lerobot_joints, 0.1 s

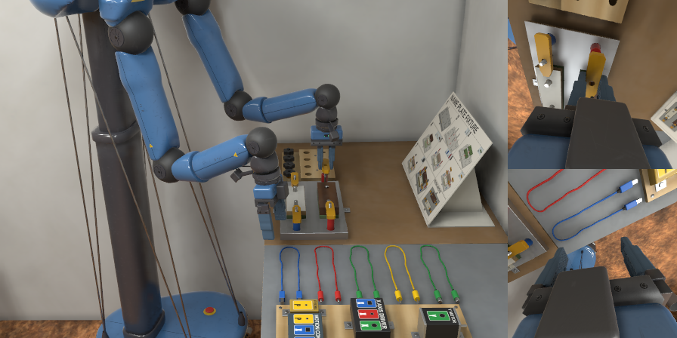R joints 16 8 112 0 -112 -14, 475 -329 139, 13 -4 -99, -4 -100 4, 94. L joints -14 19 92 0 -111 118, 529 104 110, -1 0 -100, 97 24 -1, 23. Torso joints 773. Base. Camera 829 -1653 964, -26 86 -44, 96 28 -3
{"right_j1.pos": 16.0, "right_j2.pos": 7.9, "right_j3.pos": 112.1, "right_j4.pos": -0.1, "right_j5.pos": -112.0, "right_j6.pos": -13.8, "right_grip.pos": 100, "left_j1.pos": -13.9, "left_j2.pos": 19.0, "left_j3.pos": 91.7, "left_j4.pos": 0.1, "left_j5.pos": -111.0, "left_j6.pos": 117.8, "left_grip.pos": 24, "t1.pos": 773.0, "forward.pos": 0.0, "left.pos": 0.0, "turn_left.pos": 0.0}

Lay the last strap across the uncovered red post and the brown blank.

{"right_j1.pos": 16.0, "right_j2.pos": 7.9, "right_j3.pos": 112.2, "right_j4.pos": -0.1, "right_j5.pos": -112.0, "right_j6.pos": -13.8, "right_grip.pos": 100, "left_j1.pos": -13.9, "left_j2.pos": 19.0, "left_j3.pos": 91.5, "left_j4.pos": 0.1, "left_j5.pos": -110.8, "left_j6.pos": 117.6, "left_grip.pos": 12, "t1.pos": 773.0, "forward.pos": 0.1, "left.pos": -0.1, "turn_left.pos": 0.0}
